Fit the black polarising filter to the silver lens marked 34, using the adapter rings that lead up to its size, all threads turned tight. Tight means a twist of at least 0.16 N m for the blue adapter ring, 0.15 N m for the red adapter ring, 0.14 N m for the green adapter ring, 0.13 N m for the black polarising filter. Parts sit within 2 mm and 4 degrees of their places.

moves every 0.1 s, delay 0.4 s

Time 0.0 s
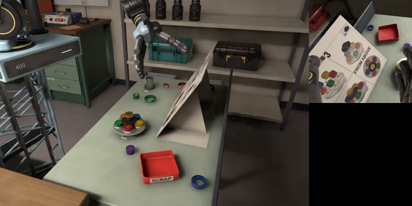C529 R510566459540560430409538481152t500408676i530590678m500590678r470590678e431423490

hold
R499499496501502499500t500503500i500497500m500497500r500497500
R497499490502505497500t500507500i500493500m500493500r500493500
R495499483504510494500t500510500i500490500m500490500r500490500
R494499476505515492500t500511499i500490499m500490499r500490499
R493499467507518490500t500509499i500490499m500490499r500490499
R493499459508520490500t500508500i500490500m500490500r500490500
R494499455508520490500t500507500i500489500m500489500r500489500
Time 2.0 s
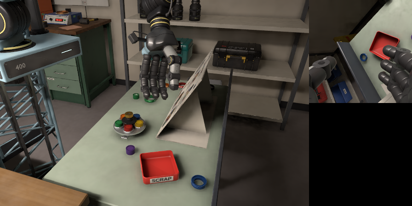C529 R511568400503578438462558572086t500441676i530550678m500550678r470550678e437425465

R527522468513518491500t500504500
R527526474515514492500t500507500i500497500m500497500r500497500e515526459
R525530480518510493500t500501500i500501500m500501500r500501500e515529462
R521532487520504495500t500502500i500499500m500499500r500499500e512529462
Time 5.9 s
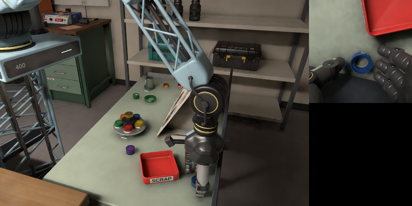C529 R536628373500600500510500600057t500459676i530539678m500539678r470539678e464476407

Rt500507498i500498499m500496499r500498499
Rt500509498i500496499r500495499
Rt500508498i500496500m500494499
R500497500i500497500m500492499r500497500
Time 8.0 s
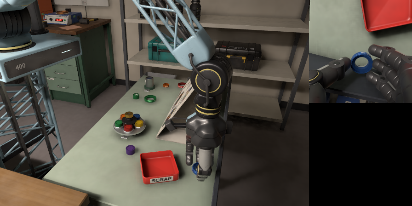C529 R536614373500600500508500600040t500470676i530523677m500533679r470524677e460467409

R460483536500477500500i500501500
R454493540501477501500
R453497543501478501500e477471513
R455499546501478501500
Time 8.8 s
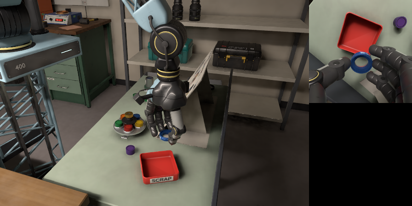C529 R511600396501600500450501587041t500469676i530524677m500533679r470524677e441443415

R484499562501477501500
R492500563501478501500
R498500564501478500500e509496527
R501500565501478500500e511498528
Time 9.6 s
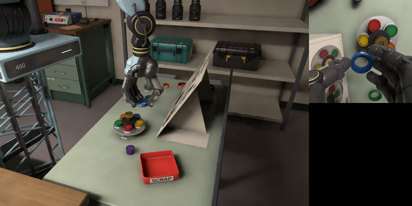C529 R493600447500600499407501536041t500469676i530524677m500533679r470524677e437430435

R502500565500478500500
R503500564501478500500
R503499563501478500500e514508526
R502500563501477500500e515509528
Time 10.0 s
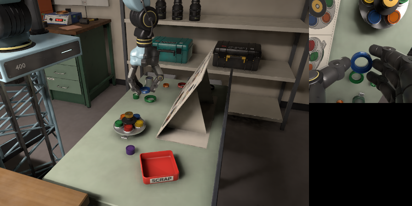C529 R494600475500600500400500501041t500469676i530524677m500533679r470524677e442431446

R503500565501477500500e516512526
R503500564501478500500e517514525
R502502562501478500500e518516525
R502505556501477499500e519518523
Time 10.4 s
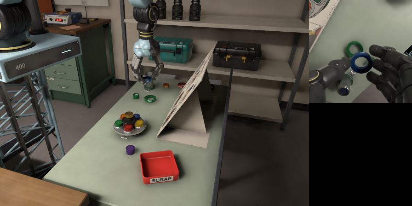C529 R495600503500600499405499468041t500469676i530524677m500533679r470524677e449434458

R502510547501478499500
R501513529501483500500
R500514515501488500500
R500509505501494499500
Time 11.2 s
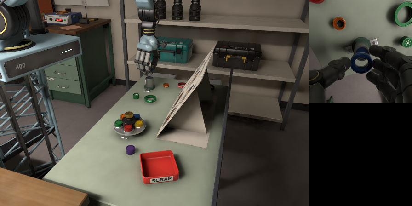C529 R496606543499600500439500421041t500469676i530524677m500533679r470524677e464448476

R500501499
R500502498
R501504497
R501506497
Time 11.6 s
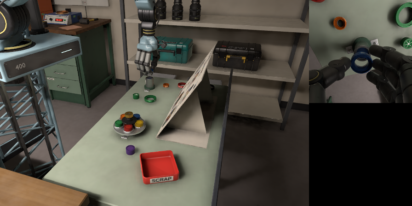C529 R496606542500600500439500421041t500469676i530524677m500533679r470524677e464448476

R500508498
R500509498
R500508499
R500507500
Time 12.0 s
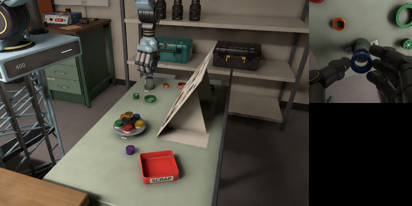C529 R497607542500600500439500421041t500469676i530524677m500533679r470524677e465449476

R500505500
R500504500
R500503499
R500502499
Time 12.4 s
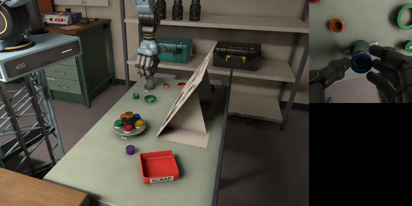C529 R497612541500600500439500421041t500469676i530524677m500533679r470524677e467452477

R500501499
hold
hold
R500501499500512500500
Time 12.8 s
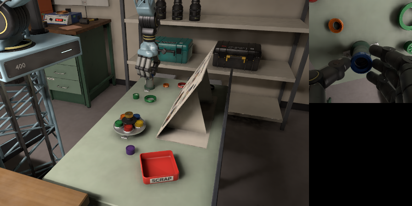C529 R497613541500600500439500421040t500469676i530524677m500532679r470524677e467452478

R500501499500525500500
R499501499500537500500
R499501499499546500500
R499501498499551500500e485489528
R499501499499552499500
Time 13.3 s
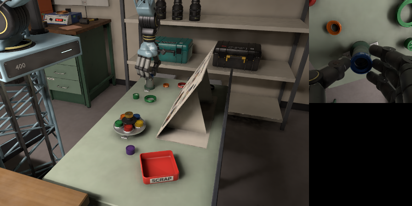C529 R497613541500600500430500429040t500469676i530524677m500532679r470524677e467452479

R499500499499553499500
R499501499500553500500
R499501499500553500500
R499501499499553500500
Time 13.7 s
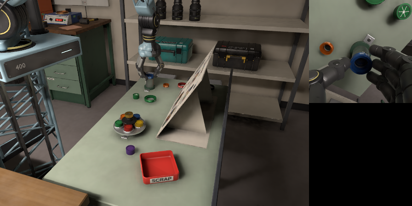C529 R497613541500600500400500490040t500469676i530524677m500532678r470524677e462448488

R499501500499552500500
R499501499499552499500e486497528
R499501499499553499500
R499500500500553500500
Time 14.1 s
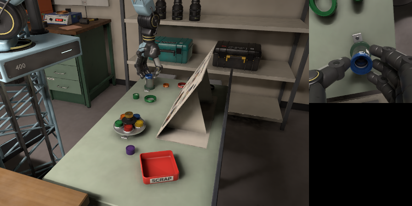C529 R496613541500600500424500565040t500469676i530524677m500532678r470524677e456445498

R500500500500552500500e486500526
R500500500499552500500
R499500501499552500500t500505499m500490498
R500500500499552499500
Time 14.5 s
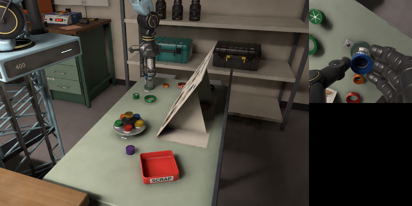C529 R496614541500600500494500600040t500470676i530524677m500533679r470524677e451444509

R501500500499552499500
R500500501500552499500t500505499
R501500500500552500500m500489497
R501500500500553500500
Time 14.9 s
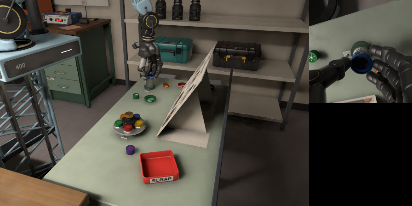C529 R496614541500600500567500574040t500470676i530524677m500533679r470524677e445444519

R501501500499553499500e484508528
R501500500499552499500m500491498
R502500500499551499500
R502500499500550499500t500508498e485511526
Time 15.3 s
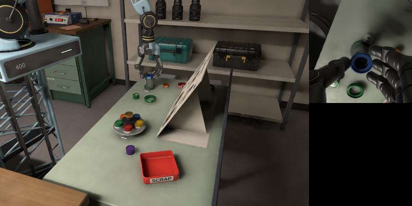C529 R496614541499600500600501503040t500469676i530524677m500532678r470524677e439445529

R502500499500550499500
R501500499499550499500
R502500498499549500500
R502500498500548499500
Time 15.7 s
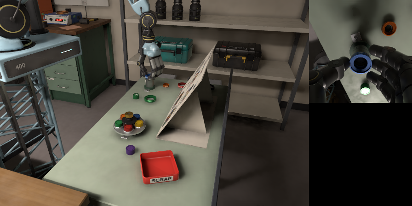C529 R496614542500600500572500431040t500467677i530524677m500531678r470524677e433448540

R502500498500547499500e486515522
R501500498499546500500
R501500498499545500500
R501500497499545499500
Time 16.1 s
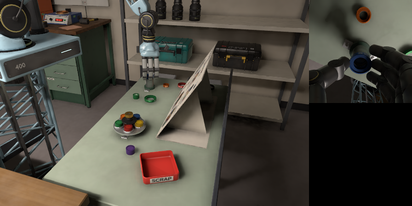C529 R496614542499600500505500400040t500468677i530524677m500531678r470524677e426453550

R500500497499545499500
R500500498500539500500e490514515
R501500497500531500500
R500500497500518500500
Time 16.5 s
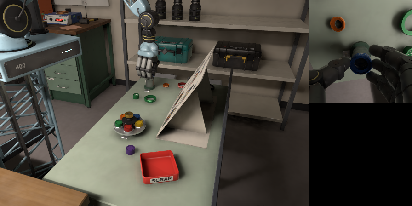C529 R497614541500600500439500421040t500468676i530524677m500532679r470524677e421460559

Rt500506498m500491498
Rt500505498
R500500498499500500500
hold
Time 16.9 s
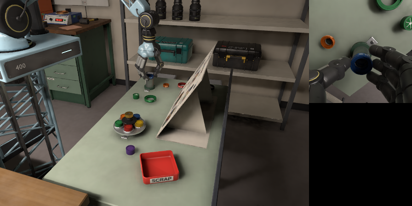C529 R497614541500600500407500463040t500469676i530524677m500533679r470524677e416465565

Rt500507498m500489497
Rt500506499i500499500m500491498
R500499498500497500500t500502499i500499500m500496499
R500499498500496500500t500499500i500501500m500501500
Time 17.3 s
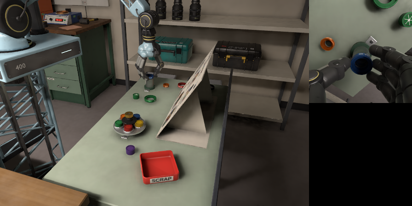C529 R497614541500600500406500466040t500469676i530524677m500533679r470524677e416466566

R500500498500495500500r500501500
R500500498500493500500t500499500i500502500m500501500r500502500
R500500499500485500500t500499500i500502500m500501500
R499500500500476501500t500497500i500503500m500503500r500503500
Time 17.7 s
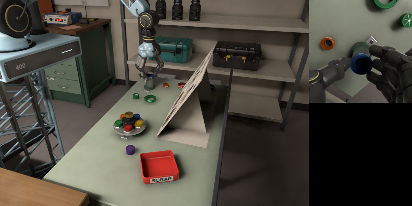C529 R497614541500600500407500464041t500469676i530524677m500533679r470524677e416466565

R499500501500466501500t500494500i500509501m500506500r500509501e507491491
R500500501500459500500t500493500i500510501m500505500r500510501
R500500500500455500500t500494500m500502500
R499500500500454501500t500497500i500505500m500499499e511486482
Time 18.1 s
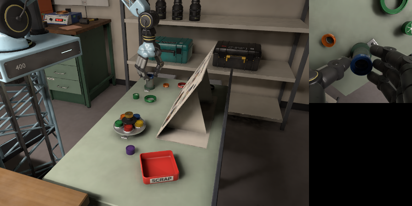C529 R497614541500600500417500444045t500467676i530526677m500535679r470526677e418463562

R499499501500454501500t500499500m500498499r500502500
R498500501500453500500
R499499500501453500500m500499500r500501500e512487480
R499499500501453501500
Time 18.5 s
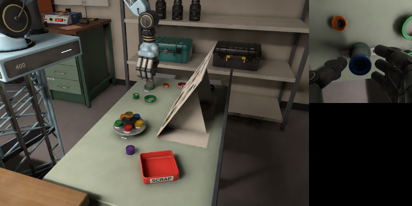C529 R497614541500600500461500408055t500461676i530535678m500539679r470535678e421459558

R499500501500452501500
R499500499500450500500
R499499499501449500500
R499499499500449501500
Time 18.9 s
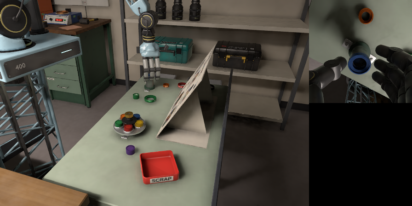C529 R497614541500600500531500405054t500461676i530537678m500538678r470536678e426453550

R499500499500448501500e513493478
R499500500500447501500
R499500499501446501500
R499499499501446501500
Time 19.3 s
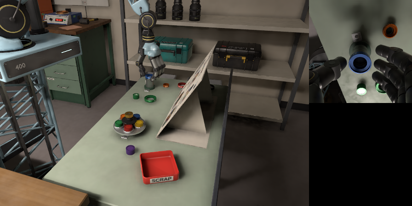C529 R496614541500600500588500453054t500461676i530537678m500537678r470537678e433448539

R500500498500447501500
R500500499500447500500
R500500499501446500500e513498477
R500500498501446501500
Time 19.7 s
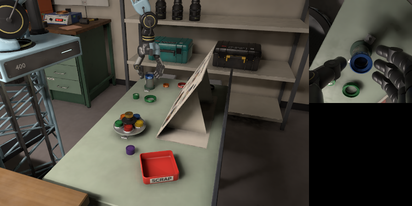C529 R496614541500600500595500532053t500461676i530537678m500537678r470537678e439445529

R500500499500447501500
R501499500500447500500
R501499500501446500500
R501500500501446501500
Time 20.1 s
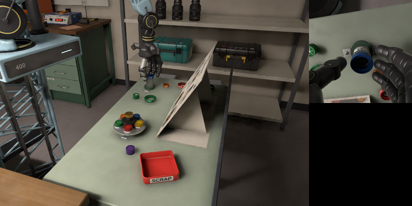C529 R496614541500600500540500591053t500461676i530537678m500537678r470537678e445444518

R501500500500447501500e514504477
R501500501500447500500
R500500501501447500500
R500500500501447501500e514506475
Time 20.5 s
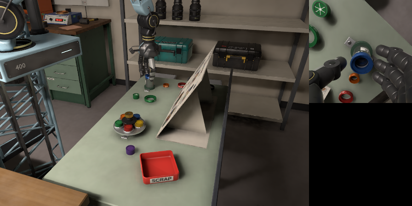C529 R496614541500600500460500592053t500461676i530537678m500537678r470537678e451444508

R501500500501446501500
R500500502501447500500
R500500501501448500500
R499500500500454500500
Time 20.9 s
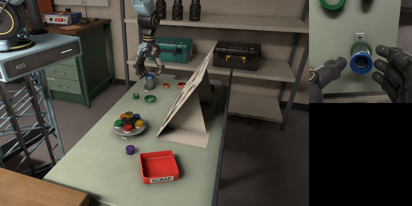C529 R497614541500600500406500534053t500461676i530537678m500537678r470537678e457446497

R500500501500463500500
R499500501501476500500e505504490
R500500500501490500500
R500500500500498500500
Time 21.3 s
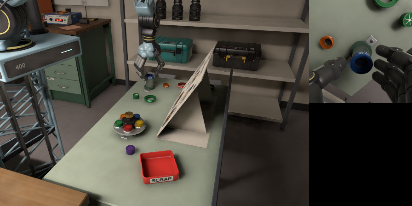C529 R497614541500600500410500456053t500461676i530537678m500537678r470537678e463449486

R500500500
hold
R499499499500501500500t500504500i500497500m500497500r500497500
R499500499500502500500t500505500i500495500m500495500r500495500
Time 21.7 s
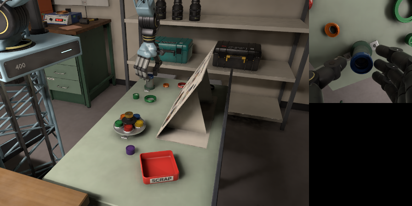C529 R497614541500600500428500431053t500461676i530537678m500537678r470537678e466451481

R500500500500504500500t500505500
R500500500500505500500t500505500i500495500m500495500r500495500
R500500500500505500500t500505500i500495500m500500501r500495500
R500500500500507500500t500505500m500501500
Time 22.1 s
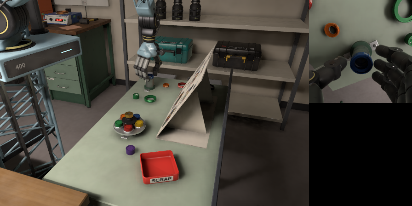C529 R497614541500600500427500432051t500462676i530536678m500536678r470536678e466451481

R500500500500514500500t500503499i500501500m500498499r500500499
R500500500500522500500t500505498i500500499m500495498r500500499
R500500499500533500500t500508497i500498499m500493498r500498499
R500500499500545500500
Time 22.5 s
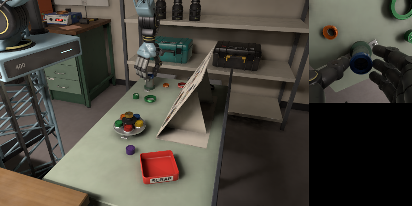C529 R497614541500600500422500438044t500467676i530530678m500534679r470529678e466451482

R500500499499551500500t500508498i500497500m500492499r500497500
R499499499499553500500e484491528
R499499499499553499500i500498500r500498500
R499499499499553499500t500508498m500491498
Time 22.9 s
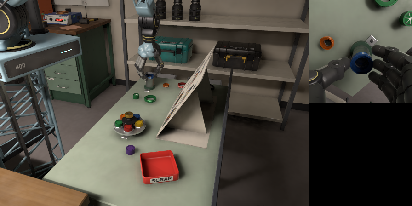C529 R497614541500600500403500474041t500469675i530529677m500534678r470528677e464449486

R499499499500553500500
R499500499500553500500i500499500r500499500
R499500499499553500500m500490498
R498499500499553500500i500499500e485497527
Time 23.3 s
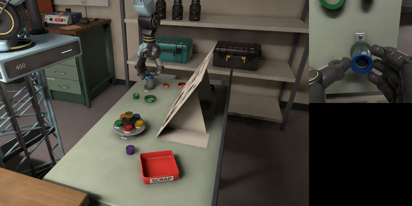C529 R497614541500600500414500552041t500470675i530526677m500534678r470526677e457446497

R499499500499553500500r500499500
R499499500499553499500
R499499501500553499500
R499499501500553499500
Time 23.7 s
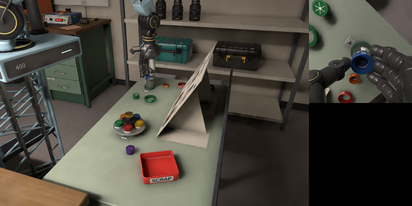C529 R497614541500600500479500598041t500470675i530525677m500534678r470525677e452444507

R499499501499553500500
R500499501499553500500e484504527
R500499501500553500500
R500499501500553499500
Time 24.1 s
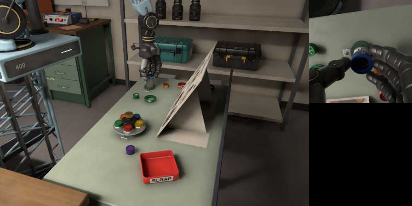C529 R496614541500600500557500582041t500470675i530525677m500533678r470524677e446444517

R500500500499553499500
R501499501499553499500e483508529
R501499500500553500500
R501499500500552500500
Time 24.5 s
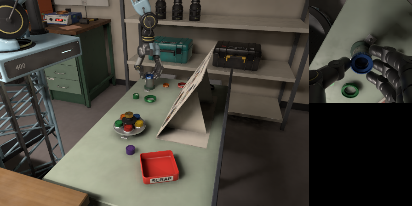C529 R496614541500600500599500515041t500469675i530525677m500533678r470524677e440445528

R501499500499550499500e483511526
R501499500499549499500
R501499499500548499500e485513524
R501499499500547500500
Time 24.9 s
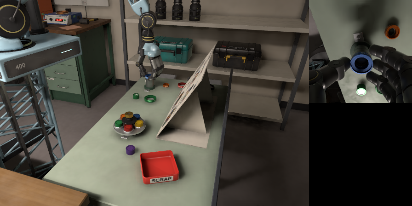C529 R496614542499600500579501439041t500469675i530525677m500533678r470524677e433448539

R501499499499546500500
R501499499499546499500
R500499499499546499500
R500499499500546500500e487515520
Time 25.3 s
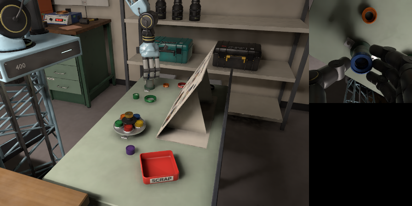C529 R496614542500600501517501401040t500469675i530525677m500533678r470524677e427453549

R500500499500545500500
R500499499500542499500
R500499499500536499500
R500499499500528500500e492511511
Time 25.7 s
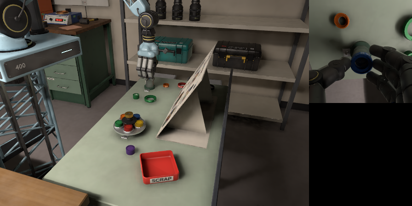C529 R496614542500600500449500414040t500470675i530525677m500533679r470524677e421459558

R500499500499515500500
hold
R499499499500500500500
hold
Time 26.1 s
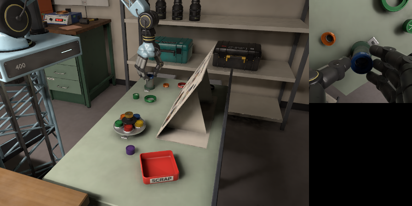C529 R497614542500600500409500458040t500470675i530525677m500533679r470524677e417464564

Rt500505499m500493498
R499499500500498500500t500501500m500498500
R500499500500496500500t500499500m500501500
R500499500500495500500i500501500r500501500
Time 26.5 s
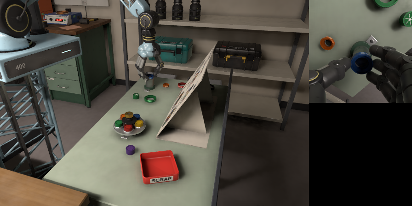C529 R497614542500600500406500465040t500470675i530525677m500533679r470524677e415467567

R499499500500492500500t500499500i500502500m500501500r500502500
R499500500500484500500m500501500
R500500500500474501500t500496500i500505500m500504500r500505500
R500500500500464501500t500492500i500509501m500506500r500510501e509489488
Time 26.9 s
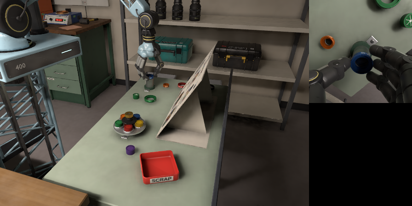C529 R497614542500600500408500462043t500469676i530525677m500535679r470524677e415466566

R499500500500457500500t500492500i500509501m500504499r500510501
R499499500501455500500t500495500i500507501m500501499e511485483
R499499500501455501500t500499500m500498499
R499500500500455501500i500502500m500497500r500502500
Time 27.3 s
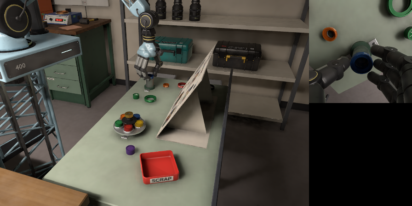C529 R497614542500600500424500436048t500466676i530528677m500537679r470527677e417464563

R499500500500454500500m500498500
R499499499500454500500
R499499498500453501500e512488479
R499499500501451501500
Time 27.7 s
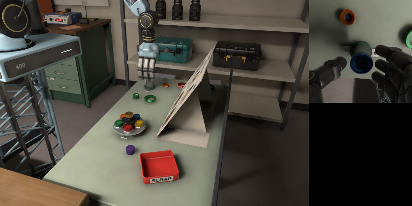C529 R496614542500600500482500402055t500461676i530536678m500539678r470536678e422458556

R499500500501450501500
R500499498500450500500e514490478
R499500498500448500500
R499500500501447501500
